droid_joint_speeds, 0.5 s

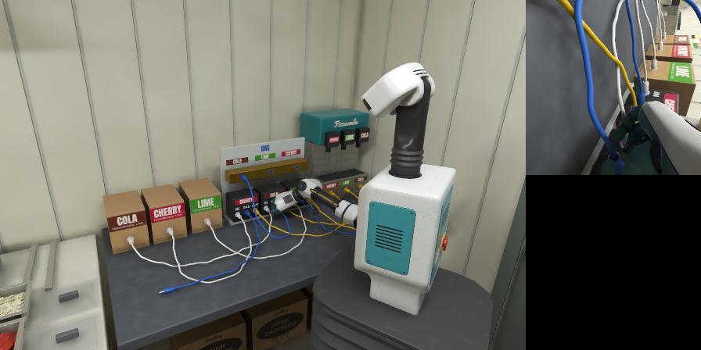R joints 27 31 78 51 -54 -94, 624 -442 44, 64 -39 -66, 44 89 -10, 14, tips 19 27 107, 17 68 109, 6 43 74, -10 41 66, -21 39 59. Torso joints 345. Base. Camera -149 748 753, 55 -76 -35, -81 -59 0

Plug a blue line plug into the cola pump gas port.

[0.01, 0.00, -0.01, 0.00, 0.00, -0.01, 0.95, -0.005, 0.006, -0.002, 0.005, -0.021, -0.001, 0.000, 0.000, 0.000, 0.000, 0.000, 0.000, 0.000, 0.000, 0.000, 0.000, 0.000, 0.000, 0.000]
